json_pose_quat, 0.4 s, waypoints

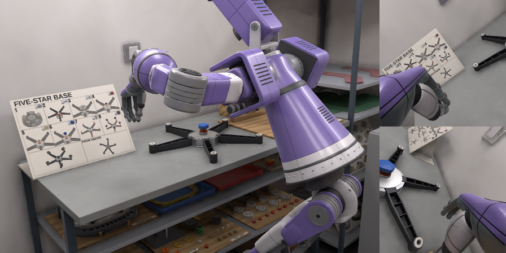R 500 -315 128, 8 -8 -99, 79 62 1, 82, tips 15 -2 124, 24 95 126, 6 96 125, -10 40 66. L 380 338 222, 0 0 -100, -97 24 0, 0, tips 14 -41 123, 22 -50 125, 4 -50 125, -13 -51 122. Base. Camera -612 1219 582, 63 -72 -29, -76 -64 -4
{"right": {"position": [0.500, -0.315, 0.128], "rotation": [0.053, 0.438, 0.897, -0.019], "gripper": 0.082, "thumb": [0.015, -0.002, 0.124], "index": [0.024, 0.095, 0.126], "middle": [0.006, 0.096, 0.125], "ring": [-0.010, 0.040, 0.066]}, "left": {"position": [0.380, 0.338, 0.222], "rotation": [0.000, -0.617, 0.787, 0.001], "gripper": 0.000, "thumb": [0.014, -0.041, 0.123], "index": [0.022, -0.050, 0.125], "middle": [0.004, -0.050, 0.125], "ring": [-0.013, -0.051, 0.122]}, "base": [0.000, 0.000, 0.000]}

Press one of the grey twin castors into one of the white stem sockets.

{"right": {"position": [0.536, -0.313, 0.133], "rotation": [-0.019, 0.323, 0.946, 0.009], "gripper": 0.063, "thumb": [0.015, 0.010, 0.124], "index": [0.024, 0.087, 0.126], "middle": [0.006, 0.085, 0.125], "ring": [-0.010, 0.040, 0.067]}, "left": {"thumb": [0.015, -0.044, 0.123], "index": [0.021, -0.048, 0.125], "middle": [0.004, -0.049, 0.124]}}
